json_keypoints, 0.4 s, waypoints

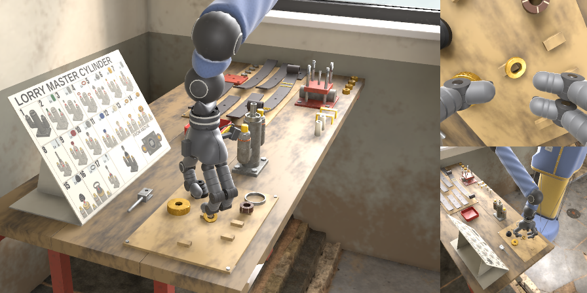R 827 109 46, -1 -2 -100, -57 82 -1, 38, tips 0 -31 159, 15 29 160, -15 29 160. Base. Camera 775 1106 629, 2 -91 -41, -100 -3 2
{"arm": {"points": [828.0, 111.1, 166.0, 843.5, 85.4, 46.4, 810.9, 132.8, 45.8], "thumb": [0.0, -31.0, 158.7], "index": [15.2, 29.1, 160.1], "middle": [-15.2, 29.0, 159.8]}, "base": [0.0, 0.0, 0.000]}

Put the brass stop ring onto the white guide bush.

{"arm": {"points": [818.6, 122.1, 165.7, 845.7, 95.8, 48.3, 798.7, 128.3, 44.1], "thumb": [0.0, -31.2, 159.2], "index": [15.2, 28.8, 160.3], "middle": [-15.2, 28.8, 159.9]}}
